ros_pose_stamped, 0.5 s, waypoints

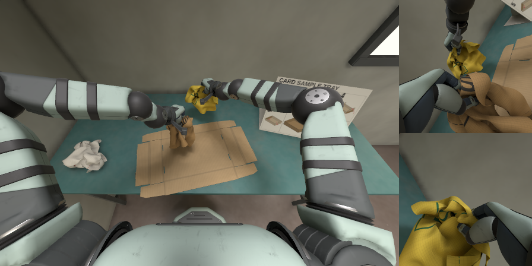R 711 -25 1008, 40 16 -90, 84 33 43, 0, tips 17 42 99, 17 54 106, 5 49 105, -11 46 103. L 505 78 1011, 15 -6 -99, -94 31 -16, 1, tips 15 -26 104, 18 -41 105, 3 -38 105, -10 -37 101. Base. Head 0 55. Camera 128 1 1465, 57 0 -82, 0 -100 0
right_pose: {position: {x: 0.7109, y: -0.0246, z: 1.0076}, orientation: {x: 0.547, y: 0.807, z: 0.184, w: 0.125}}
right_gripper: {position: 0.0000}
right_thumb: {thumb_x: 0.0171, thumb_y: 0.0420, thumb_z: 0.0990}
right_index: {index_x: 0.0172, index_y: 0.0542, index_z: 0.1058}
right_middle: {middle_x: 0.0054, middle_y: 0.0494, middle_z: 0.1050}
right_ring: {ring_x: -0.0108, ring_y: 0.0457, ring_z: 0.1027}
left_pose: {position: {x: 0.5050, y: 0.0781, z: 1.0108}, orientation: {x: -0.583, y: 0.809, z: -0.067, w: 0.044}}
left_gripper: {position: 0.0009}
left_thumb: {thumb_x: 0.0147, thumb_y: -0.0261, thumb_z: 0.1044}
left_index: {index_x: 0.0180, index_y: -0.0408, index_z: 0.1051}
left_middle: {middle_x: 0.0031, middle_y: -0.0384, middle_z: 0.1049}
left_ring: {ring_x: -0.0099, ring_y: -0.0374, ring_z: 0.1012}
base: {forward: 0.0000, left: 0.0000, turn_left: 0.000}
head: {pan: 0.000, tilt: 0.959}

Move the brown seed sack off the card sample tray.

right_pose: {position: {x: 0.7069, y: -0.0374, z: 1.0737}, orientation: {x: 0.555, y: 0.802, z: 0.179, w: 0.129}}
right_thumb: {thumb_x: 0.0185, thumb_y: 0.0664, thumb_z: 0.0821}
right_index: {index_x: 0.0165, index_y: 0.0252, index_z: 0.0918}
right_middle: {middle_x: 0.0041, middle_y: 0.0371, middle_z: 0.0985}
right_ring: {ring_x: -0.0107, ring_y: 0.0447, ring_z: 0.1023}
left_pose: {position: {x: 0.5111, y: 0.0927, z: 1.0769}, orientation: {x: -0.599, y: 0.795, z: -0.077, w: 0.055}}
left_gripper: {position: 0.0000}
left_thumb: {thumb_x: 0.0189, thumb_y: -0.0692, thumb_z: 0.0772}
left_index: {index_x: 0.0140, index_y: -0.0145, index_z: 0.0883}
left_middle: {middle_x: 0.0054, middle_y: -0.0250, middle_z: 0.0963}
left_ring: {ring_x: -0.0088, ring_y: -0.0338, ring_z: 0.0992}
base: {forward: -0.0001, left: 0.0002, turn_left: 0.000}
